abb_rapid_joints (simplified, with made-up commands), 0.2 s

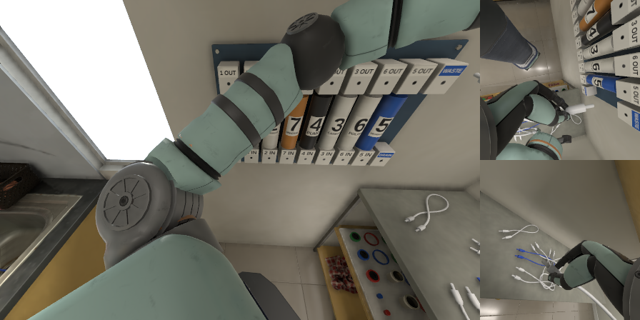R joints 116 27 -120 48 -113 112 -117, 608 -187 1216, -9 -4 -99, 36 -93 0, 3, tips 14 29 104, 14 50 105, 6 38 53. L joints 116 29 -64 67 128 -131 -77, 546 13 1402, 91 1 -40, 40 -15 90, 0, tips 12 -32 105, 18 -48 106, 3 -42 105. Torso joints 363. Base. Head 52 42. Camera 60 66 1500, 44 59 -68, 79 -62 -2
T_ROB_R: MoveAbsJ [115.7,26.7,-120.0,47.5,-113.3,112.5,-116.8], v10, fine, tool0;
T_ROB_R: g_MoveTo 2.5;
T_ROB_R: Set_thumb [14.2,28.7,104.1];
T_ROB_R: Set_index [14.4,49.7,104.7];
T_ROB_R: Set_middle [5.5,38.0,52.7];
T_ROB_L: MoveAbsJ [116.0,28.7,-63.6,67.4,127.8,-130.8,-76.7], v10, fine, tool0;
T_ROB_L: g_MoveTo 0.0;
T_ROB_L: Set_thumb [12.2,-32.5,104.8];
T_ROB_L: Set_index [18.4,-48.1,106.0];
T_ROB_L: Set_middle [2.7,-42.0,105.3];
Set_torso [362.9];
Set_base [0.0,0.0,0.0];
Set_head [52.0,42.0];

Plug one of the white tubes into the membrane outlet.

T_ROB_R: MoveAbsJ [115.7,26.6,-120.0,47.4,-113.3,112.4,-116.8], v10, fine, tool0;
T_ROB_R: g_MoveTo 0.6;
T_ROB_R: Set_thumb [15.2,53.8,93.1];
T_ROB_R: Set_index [17.3,27.3,93.5];
T_ROB_L: MoveAbsJ [114.8,29.1,-62.8,67.1,126.6,-130.2,-78.3], v40, fine, tool0;
T_ROB_L: g_MoveTo 0.6;
T_ROB_L: Set_thumb [14.9,-51.7,96.6];
T_ROB_L: Set_index [16.8,-35.3,101.0];
T_ROB_L: Set_middle [3.5,-36.7,102.5];
Set_base [-0.1,-0.2,0.0];
